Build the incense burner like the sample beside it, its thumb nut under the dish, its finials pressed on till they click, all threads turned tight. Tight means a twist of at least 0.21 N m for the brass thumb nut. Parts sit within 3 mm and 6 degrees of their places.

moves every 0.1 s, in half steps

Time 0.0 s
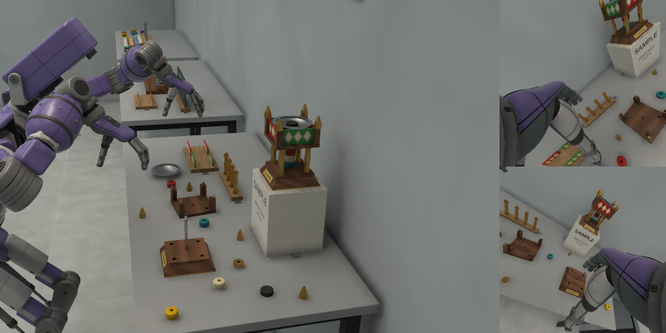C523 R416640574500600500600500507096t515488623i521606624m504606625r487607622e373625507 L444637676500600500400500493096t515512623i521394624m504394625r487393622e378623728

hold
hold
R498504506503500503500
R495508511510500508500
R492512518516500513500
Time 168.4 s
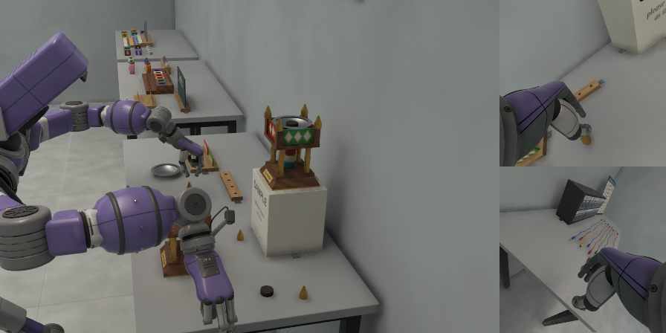C523 R487666449500600501542501409038t515520624i524574625m506573625r490540566e406618443 L452687665499600500403499476007t515469624i515438625m507456574r490460566e355640671

Rt500480501i495522501m499477478
Rt500473499i493527498m500474460
Rt500477497i493520496m501486462
Ri496510497
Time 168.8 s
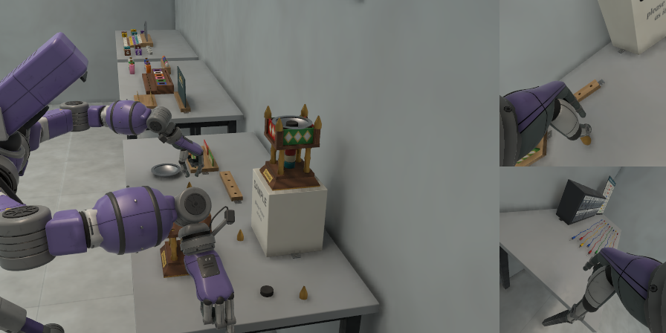C523 R487666449500600501542501409065t515493624i517602625m505545585r490540566e406618443 L452687665499600500403499476007t515469624i515438625m507456574r490460566e355640671

Rm501498492
Rm500498495
hold
Rm500500498
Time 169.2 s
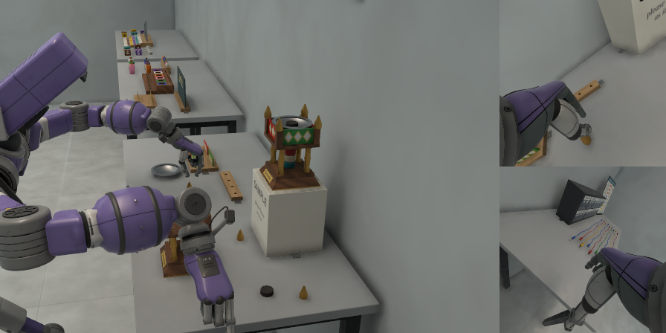C523 R487666449500600501542501409071t515488623i515606624m506543574r490540566e406618443 L452687665499600500403499476007t515469624i515438625m507456574r490460566e355640671

hold
B502504500
B506510500
R501498503 B510516500
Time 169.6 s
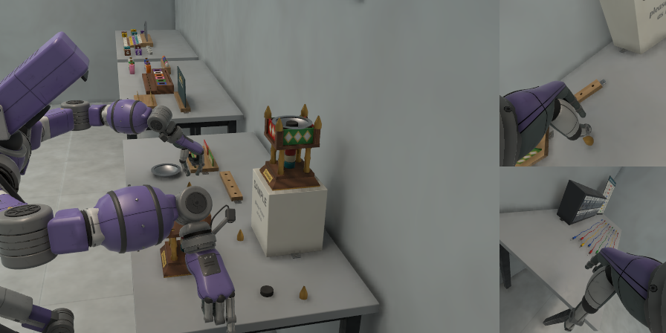C523 R488666452501600501542501409071t515488623i515606624m506543575r490540566e406618445 L453687667499600500403499476007t515469624i515438625m507456574r490460566e355640673

L502504505500500500500 B513521500
L501502503 B516526501
B518530501
B519532500
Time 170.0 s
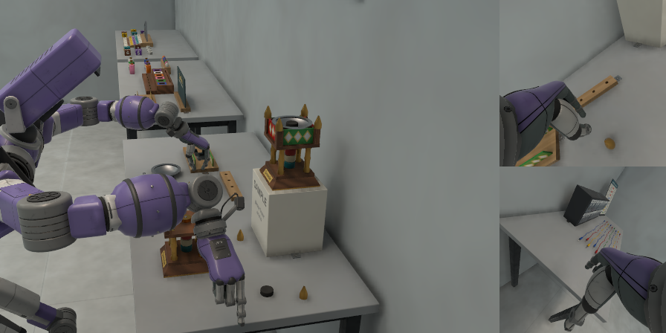C523 R492666466500600501542501409071t515488623i515606624m506543575r490540566e410618458 L457687681499600500403499476007t515469624i515438625m507456574r490460566e359640685

B520534500
B521534500
B521534501
B521534501
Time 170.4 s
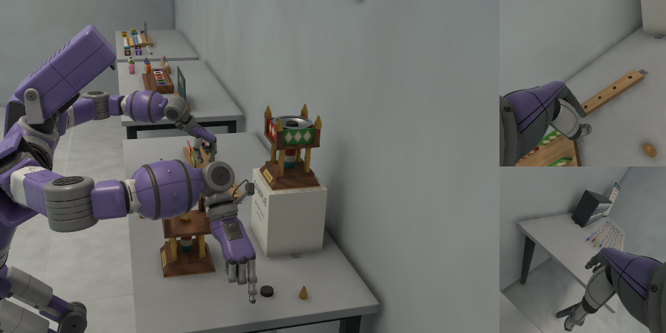C523 R497666481500600501542501409071t515488623i515606624m506543575r490540566e416618475 L462687696499600500403499476007t515469624i515438625m507456574r490460566e364640702

B519531500
B517527500
B514523500
B511518500
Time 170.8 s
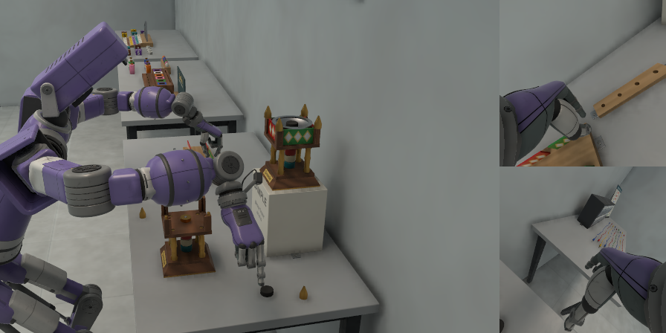C523 R502666496500600501542501409071t515488623i515606624m506543575r490540566e420618489 L466687711499600500403499475007t515469624i515438625m507456574r490460566e368640716

B508513500
B504508501
hold
hold
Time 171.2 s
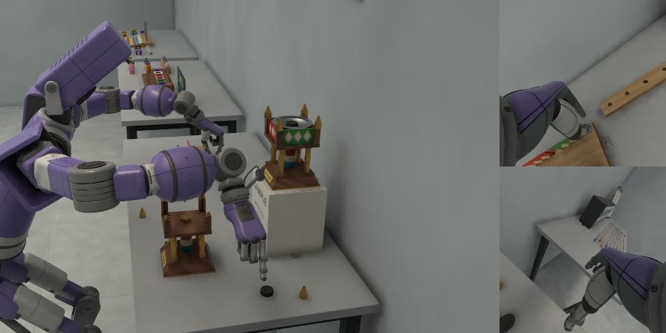C523 R503666500500600501542500409071t515488623i515606624m506543575r490540566e421618494 L467687715499600500403499475007t515469624i515438625m507456574r490460566e369640721

hold
hold
hold
hold
hold
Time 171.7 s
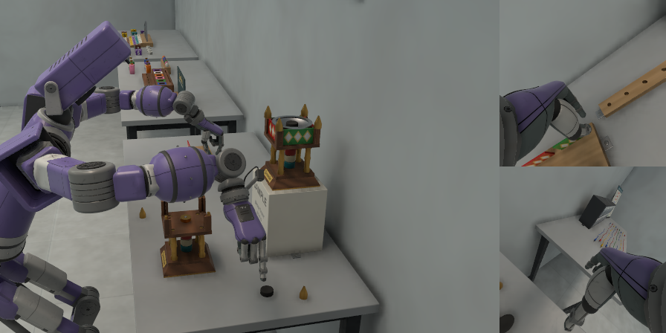C523 R503666499500600501543501409071t515488623i515606624m506543575r490540566e421618493 L467687715499600500403499475007t515469624i515438625m507456574r490460566e369640721

hold
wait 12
Rt500509502i500490502 L497500516
R498500499t500514502i500485502 L493502536
Rt500515501i500484501 L489502558
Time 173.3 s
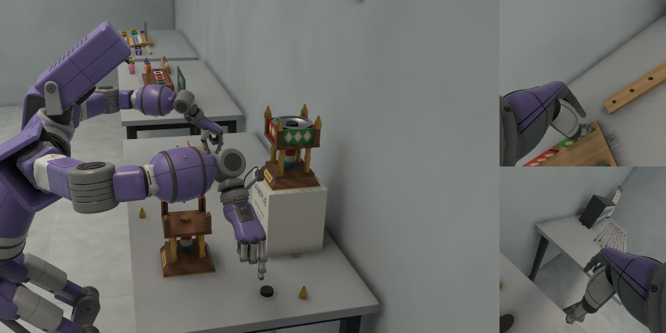C523 R503666499500600501543501410054t515499625i515593626m506543575r490540566e421618493 L466687720499600500403499475007t515469624i515438625m507456574r490460566e368640721

Rt500511500i500488500 L486502570501502498500
Rt500509500i500489500 L489502563
Rt500511500i500488500 L493502543
Rt500511500i500494500 L497500518
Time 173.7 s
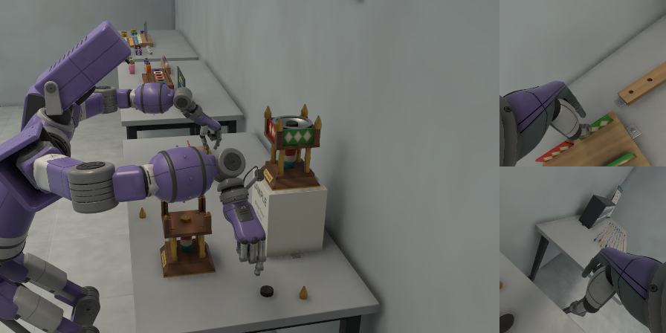C523 R503666499500600501543501409033t515512625i515578626m506543575r490540566e421618493 L464688732500600500403500476007t515469624i515438625m507456574r490460566e366640721

Rt500509500i500495500
Rt500501499i500495499m500500499 L500500500
Rt501512498i501482497m500500497r500500498
Rt500502500i500499500m500501500r500500501
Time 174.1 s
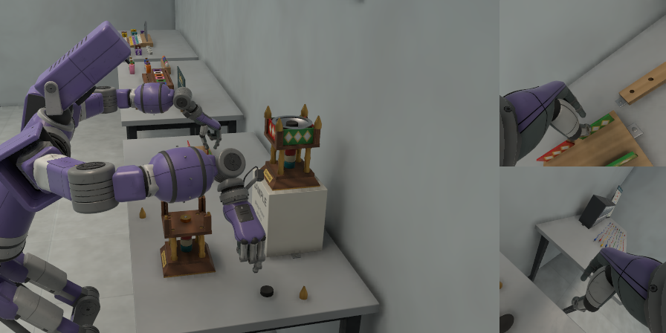C523 R503666499500600501542501409017t515522624i516566624m506543572r490540565e421618493 L464688732500600500403500476007t515469624i515438625m507456574r490460566e366640722

Rt501510499i501494499m500501500r500500499
Rt499496500i499508501m500500502r500500501
R499498497
Rt500495501
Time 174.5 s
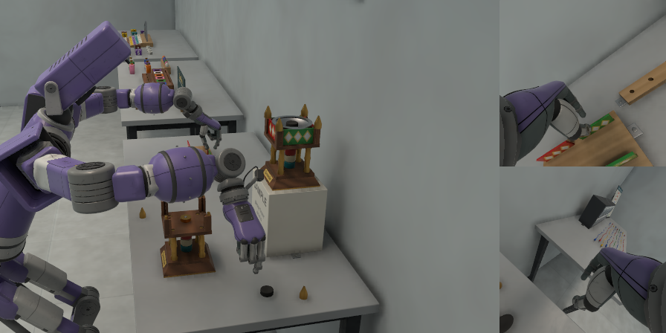C523 R503665499500600501542501409023t515520624i515573625m506543574r490540566e421619493 L464688732500600501403500476007t515469624i515438625m507456574r490460566e366640722

R500500500
hold
hold
L500512500
L498524499
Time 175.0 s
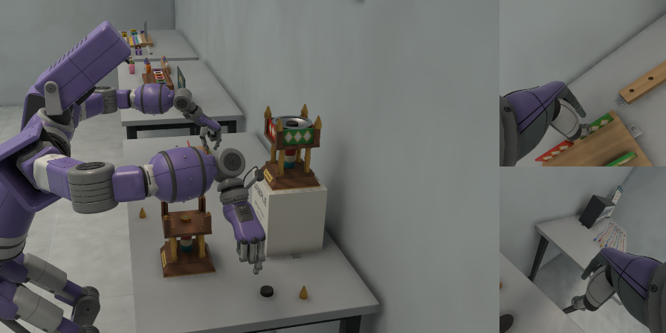C523 R503666499500600501542501409024t515520625i515574625m506543574r490540566e421619493 L464690732500600500403500476007t515469624i515438625m507456574r490460566e366640721

L498534499
L499538502
L499534502
L500524500
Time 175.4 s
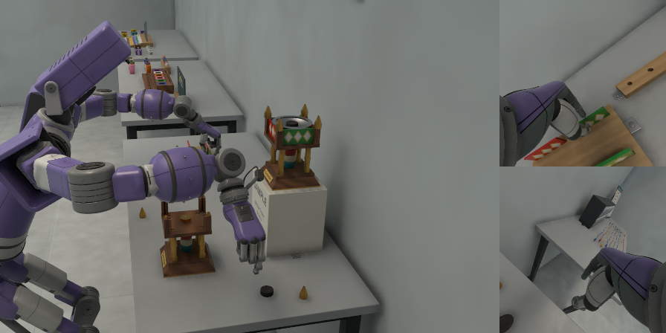C523 R503666499500600501543501409024t515520625i515574625m506543574r490540566e421619493 L464697732500600501403500476007t515469624i515438625m507456574r490460566e366643721

L501514498
hold
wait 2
Lt500496500i500504500
hold
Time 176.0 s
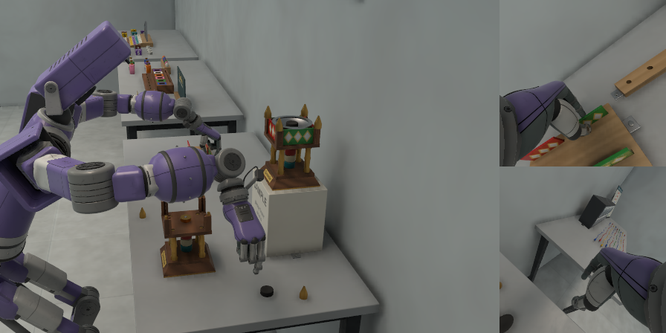C523 R503666499500600501543501409024t515520625i515574625m506543574r490540566e421619493 L464698732500600501403500476006t515468624i515438625m507456574r490460566e366643721

Lt500496500i501504500
Lt500496500i501504500
Lt500496500i501504500
Lt500496500i500504500
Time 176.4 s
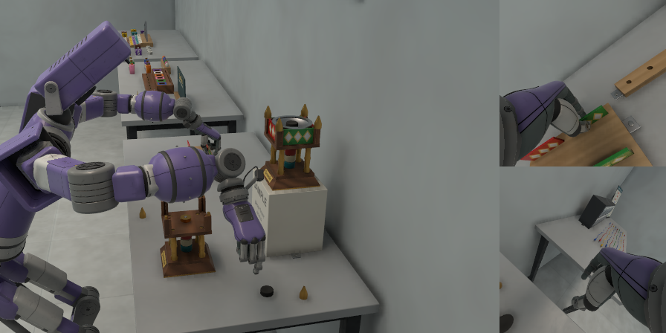C523 R503666499500600501543501409024t515520625i515574625m506543574r490540566e421619493 L464698732500600501403500476000t515463624i516444625m507456574r490460566e366643721

Lt500496500i500504500
L500498500t500500499i500502500
L499484497t500496498i501505498m500500499r500500499
L499468491498502499500t501491497i502509496m500500497r500500497
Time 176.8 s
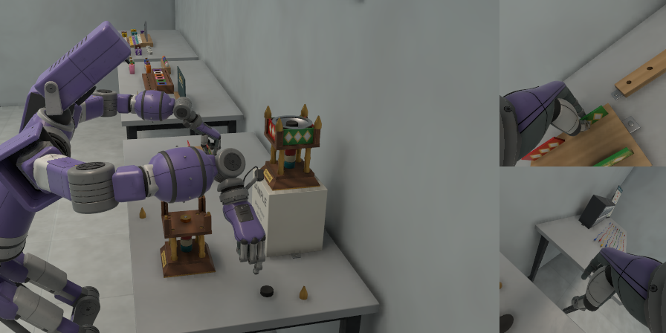C523 R503666499500600501543501409024t515520625i515574625m506543574r490540566e421619493 L464696731500600500403500476000t515462624i516446626m507456574r490460566e366643721

L499454465498510499500e492482503
L496450438500518500500i501507497m500500497r500500497e490478504
L495452418500522500500m500500497r500500497
L496456407500524500500m500500497r500500497
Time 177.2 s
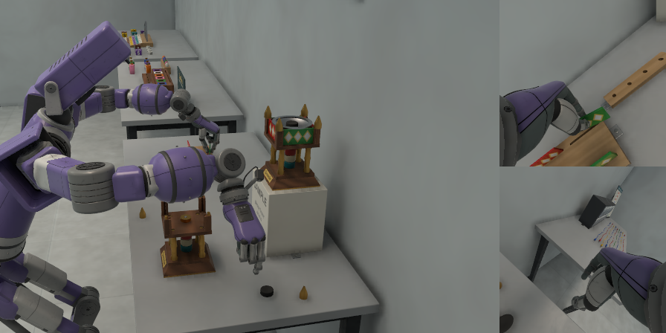C523 R503666499500600501542501409024t515520625i515574625m506543574r490540566e421619493 L463686719501600500401501487000t515460624i517446625m507456570r490460562e364639722

L495460403501526498500i501508497m500500497r500500497
L495464403499528497500
L496466401498528499500m500500497r500499497
L496468401498528499500
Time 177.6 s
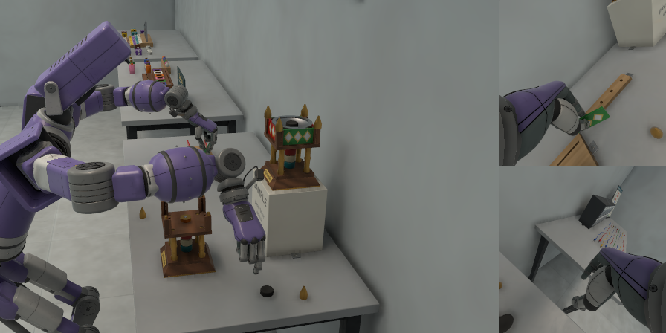C523 R503666499500600501542501409024t515520625i515574625m506543574r490540566e421619493 L462678698502600500400502508000t515460624i516446625m507456567r490459558e366638722

L496470401498528499500m500500497e524490495
L495470398498528499500m500500497r500499499e532490492
L495470398500528500500e537492490
L495472398498528499500e543494486
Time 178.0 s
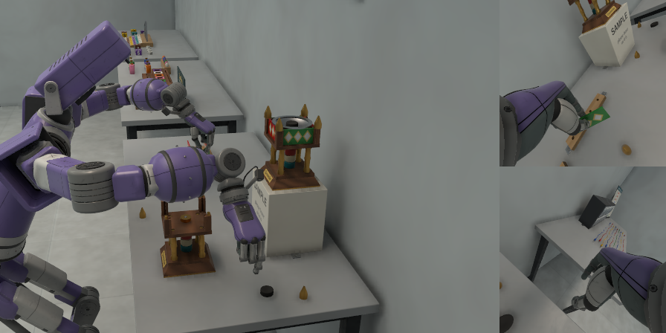C523 R503665499500600501542501409024t515520625i515574625m506543574r490540566e421618493 L461672678503600499403503526000t515460624i516446625m507456564r490458557e372637720

L496474396499530497500m500499499r500499499e543494486
L495474398499528497500
L496474401498528499500
L496472396498528499500
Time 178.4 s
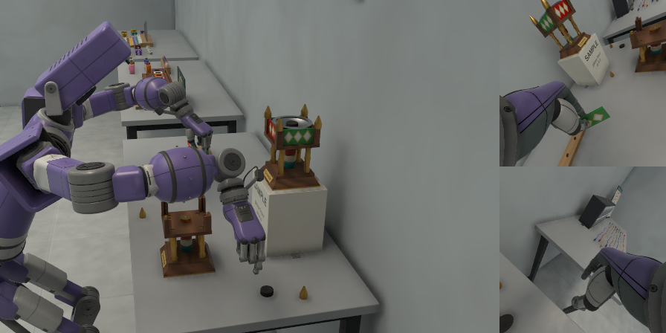C523 R503666499500600501542501409024t515520625i515574625m506543574r490540566e421619493 L460665653504600498413505549000t515460624i516446625m507455563r490457556e383635715

L496478401498528499500
L495478398498528499500e559486462
L496476401498528499500
L495478398498528499500
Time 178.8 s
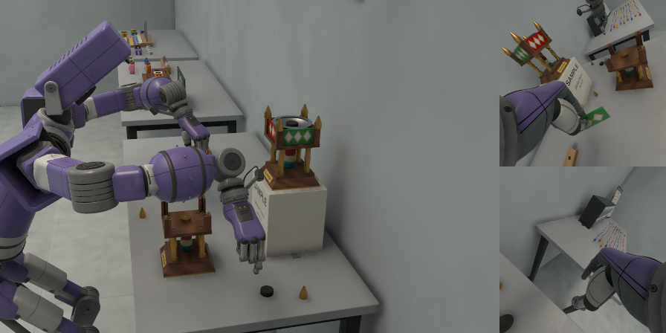C523 R503665499500600501543501409024t515520625i515574625m506543574r490540566e421618493 L458660631504600497425505566000t515460624i516446625m507455563r490457556e397633707

L495478398497528497500
L495480398496528498500
L495480398498528499500e553484440
Re501508498 L496482401499528497500
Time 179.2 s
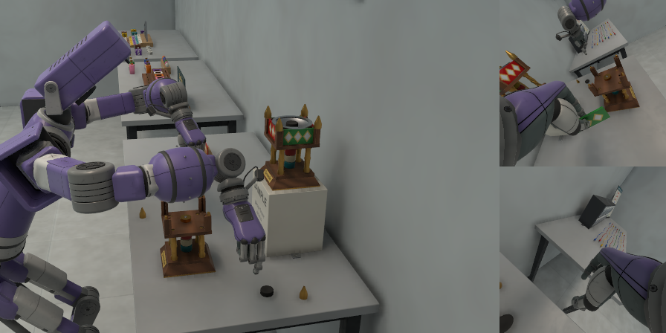C523 R503666499500600501542501409024t515520625i515574625m506543574r490540566e421618493 L457656608504600494441507581000t515460624i516446625m507455563r490457556e409631694

L496482396498528499500
L496486396498528499500
L496488405496526498500
L495492413496524498500
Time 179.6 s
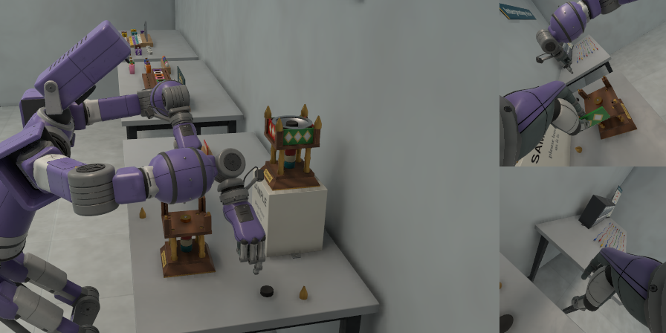C523 R503666499500600501542501409024t515520625i515574625m506543574r490540566e421619493 L456652586503600493460508591000t515460624i516446625m507455563r490457556e419629677

L497500436498518499500
L497506460498512499500
L499506482
hold
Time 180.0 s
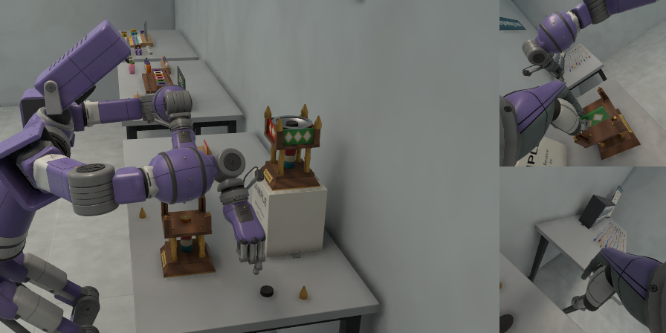C523 R503666499500600501542501409024t515520625i515574625m506543574r490540566e421619493 L455653576503600491469509595000t515460624i516446625m507455563r490457556e423630669

hold
hold
L500502500503500499500
L500506500505500498500
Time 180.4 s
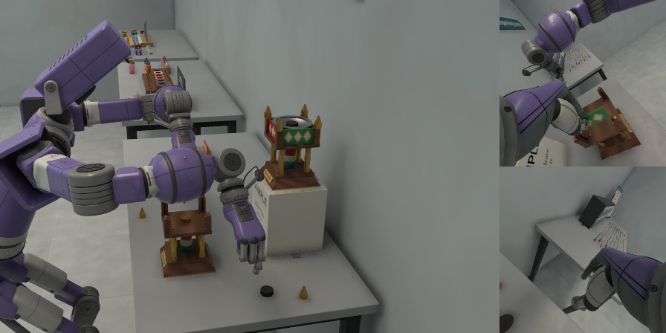C523 R503666499500600501543501409024t515520625i515574625m506543574r490540566e421619493 L456653576503600492469508595000t515460624i516446625m507455563r490457556e423630669

L500510500506502496500
L498512499506502496500
L498510499
L499506497503500497500
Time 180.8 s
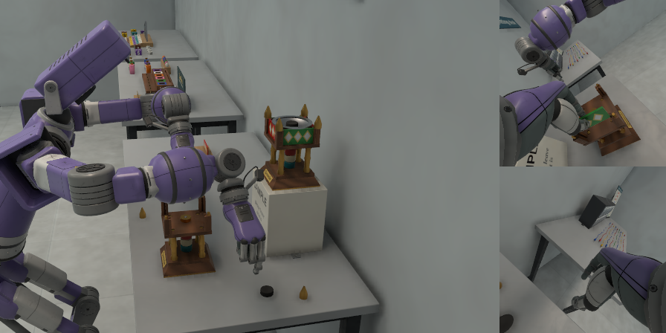C523 R503666499500600501542501409024t515520625i515574625m506543574r490540566e421619493 L455656576505600496470506595000t515460624i516446625m507455563r490457556e423629668

L499504497
L497504501
L499504502498502499500
L500502500499500497500
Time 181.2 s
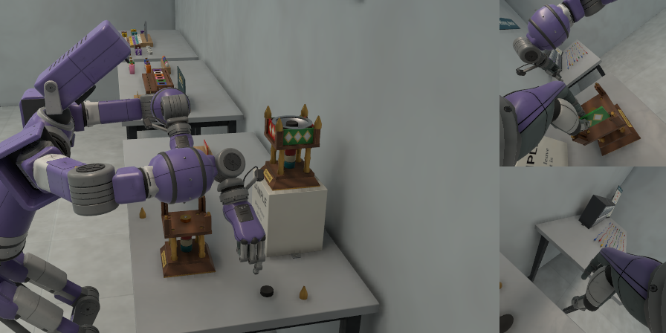C523 R503666499500600501543501409024t515520625i515574625m506543574r490540566e421619493 L455656576507600496470506595000t515460624i516446625m507455563r490457556e423630668

L499502497
L498502499
L497502501
L499502502501500498500e500490500
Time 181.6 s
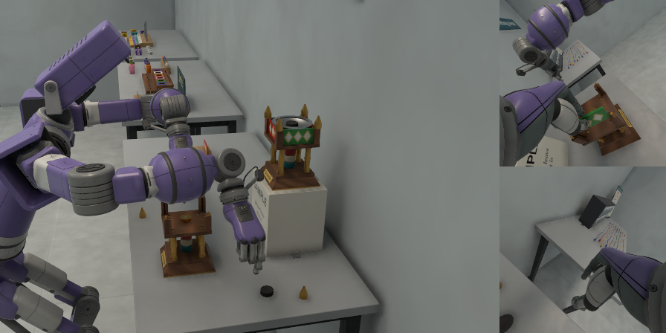C523 R503666499500600501542501409024t515520625i515574625m506543574r490540566e421619493 L455657576508600496470506595000t515460624i516446625m507455563r490457556e423630669

hold
hold
hold
hold
L500500500499500502500
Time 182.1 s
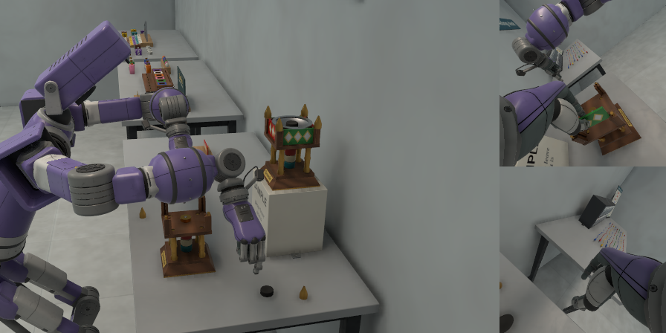C523 R503666499500600501543501409024t515520625i515574625m506543574r490540566e421620493 L455657576508600497470506595000t515460624i516446625m507455563r490457556e423629669

L498500499
L498502499498502504500
L501502498498502504500
L501502498498500504500
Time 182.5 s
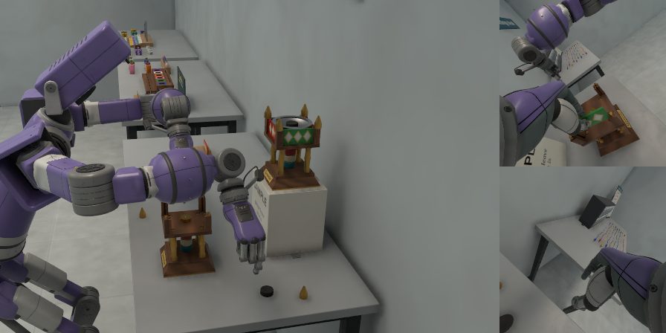C523 R503666499500600501542501409024t515520625i515574625m506543574r490540566e421620493 L455657575506600496471506595000t515460624i516446625m507455563r490457556e423629669

L500502500499498502500
L501502503499498502500
L502502501499500502500
L503502499500502504500
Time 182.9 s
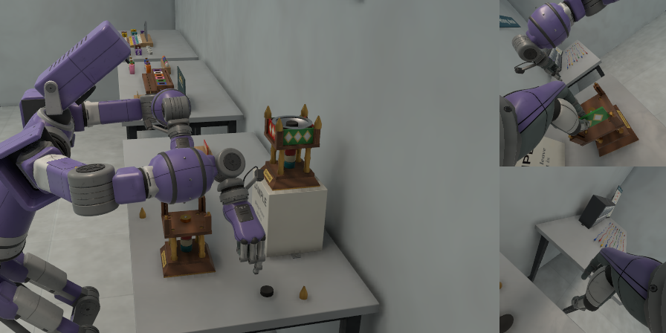C523 R503666499500600501543501409024t515520625i515574625m506543574r490540566e421620493 L455658576504600495470506595000t515460624i516446625m507455563r490457556e423630669

L503506499500502506500
L502506501498500506500
hold
L502500501
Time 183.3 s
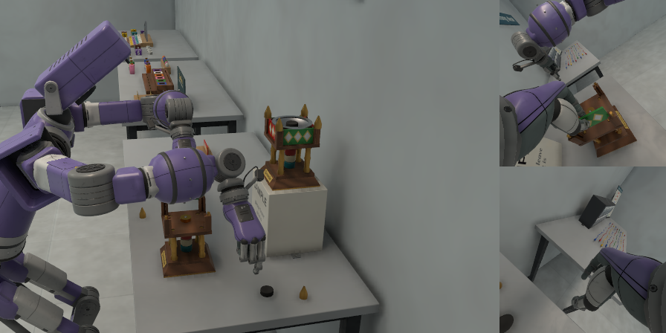C523 R503666499500600501543501409024t515520625i515574625m506543574r490540566e421620493 L455659576501600494470506595000t515460624i516446625m507455563r490457556e423631668

hold
hold
L500514500
L500528500
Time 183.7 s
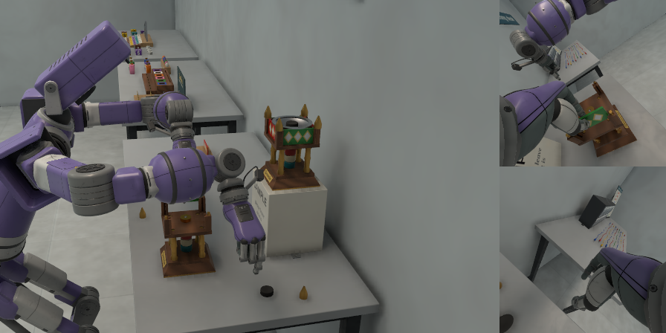C523 R503666499500600501543501409024t515520625i515574625m506543574r490540566e421620493 L455661576501600494470506595000t515460624i516446625m507455563r490457556e423632668

L500534500
L500534500
L499530502
L499522502
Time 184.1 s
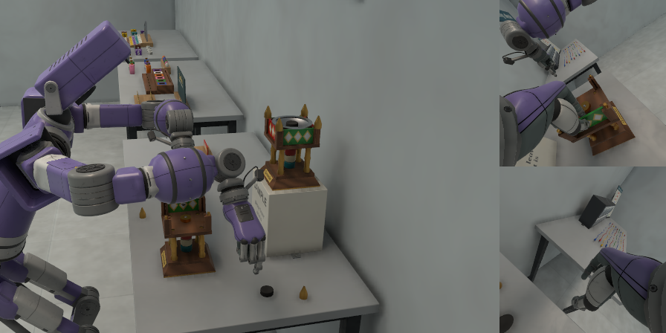C523 R503666499500600501543501409024t515520625i515574625m506543574r490540566e421620493 L455668576501600494470506595000t515460624i516446625m507455563r490457556e423636669

L500512500
hold
hold
Lt501496499i501504499
Lt501500500i500500501
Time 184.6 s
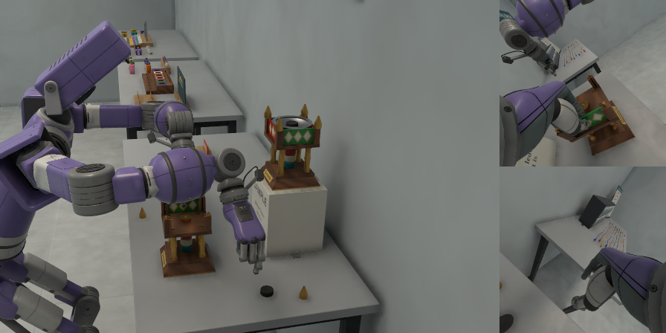C523 R503666499500600501543501409024t515520625i515574625m506543574r490540566e421620493 L455668576501600494470506595000t515461624i516445625m507455562r490457556e423637669

Lt500501500i500499500
Lt500502500i500499499
L500498500t500502500i500498499
L500494500t500503500i499497500
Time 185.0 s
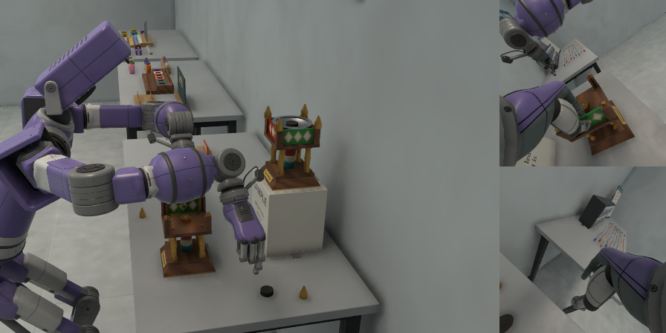C523 R503666499500600501543501409024t515520625i515574625m506543574r490540566e421620493 L455668576501600494470506595000t515463624i516443625m507455562r490457556e423637669

L500480500t500505500i499494500m500501504r500501504
L500468504500498500500t500505500r500503506
L498462532502492501500t500504500m499501508r500502507
L493466562502486501500m499500505r500501506e479474554
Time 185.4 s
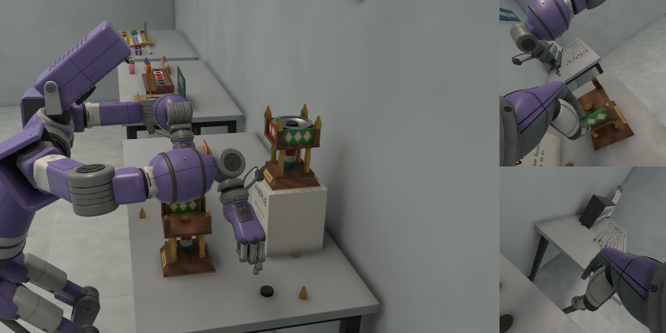C523 R503666499500600501542501409024t515520625i515574625m506543574r490540566e421620493 L455662579501600495467505594006t515468624i516438625m507456568r490460561e422634671

L492480586500480500500m500499504e468486576
L490494602500476500500m500500502r500500502e456496588
L489504604501476503500m500500502r500500501e452504584
Re498496499 L492506603502476501500m500500502r500500501e444504581
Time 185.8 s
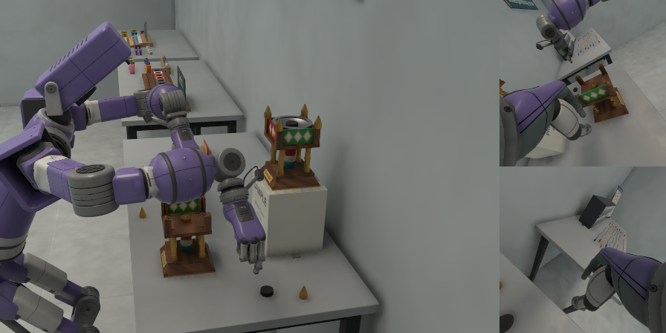C523 R503666499500600501543501410024t515520625i515574625m506543574r490540566e421620493 L453661602502600495450505586007t515469624i516438625m506456572r490460565e413632689

L491512605502474501500m500500502e437506578
L492512603502474501500e436508569
L492514603501476503500e431508566
L491514605501476503500
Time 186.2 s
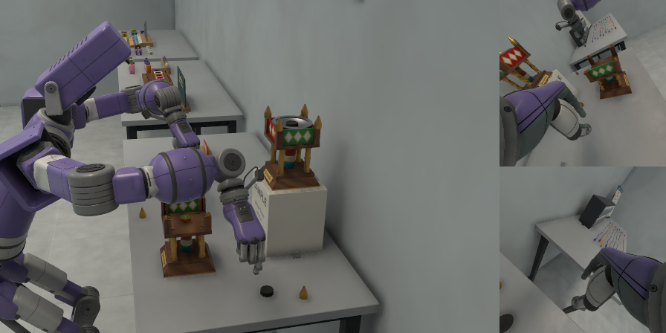C523 R503666499500600501543501409024t515520625i515574625m506543574r490540566e421620493 L451663625502600496434504575007t515469624i516438625m506456574r490460566e399634705

L489514604502476501500
L490516602502476501500
L492516601502476501500
L492516601502476501500
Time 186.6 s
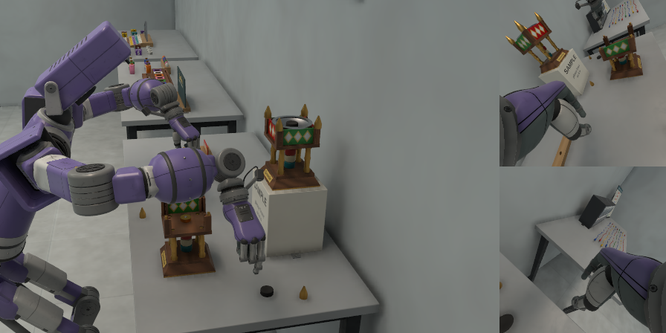C523 R503666499500600501543501409024t515520625i515574625m506543574r490540566e421620493 L449666645502600497423504563007t515469624i516438625m506456574r490460566e381636716

L492516601502476501500e425496529
L492518603501476503500
L490518602502476501500
L490520602502476501500
